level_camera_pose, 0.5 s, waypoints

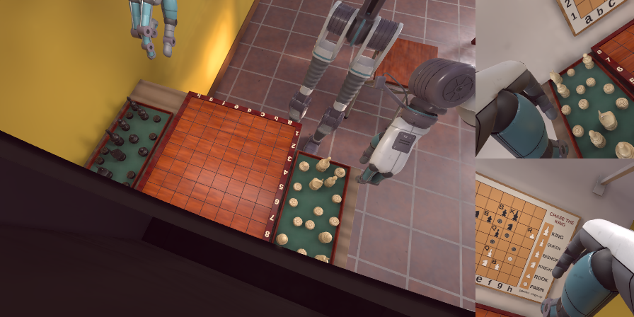R -191 391 438, -7 79 -61, -40 -58 -71, 20, tips 21 30 153, 23 86 154, 9 54 93. L 331 581 206, 0 100 0, 36 0 93, 20, tips 21 -30 153, 23 -87 154, 8 -54 93. Base. Camera 754, -1 93 38, 100 1 0
R452598360493579439460442429020t500500500i500500500m500500500 L583645302500600500536500593020t500500500i500500500m500500500 B500500500

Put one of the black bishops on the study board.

R445595367493575434462437433021i499500500 L580647308500600500535500594021i499500500
